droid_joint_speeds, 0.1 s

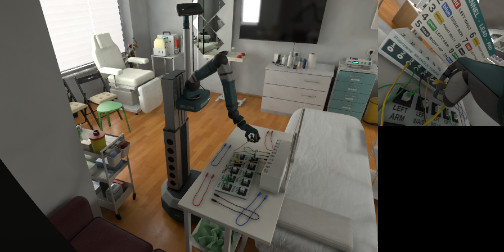R joints 23 44 120 -40 -9, 588 -213 1008, 26 -22 -94, 92 -25 31, 0, tips 18 36 106, 18 57 108, 7 45 63. Torso joints 798. Base. Camera 770 -1611 1915, -37 79 -49, 91 41 -3

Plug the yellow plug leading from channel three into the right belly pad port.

[0.41, 0.03, -0.07, 0.03, -1.54, 1.00, 0.000, 0.000, 0.000, 0.000, 0.000, 0.000, 0.000, 0.000, 0.000, 0.000, 0.000, 0.000, 0.00]
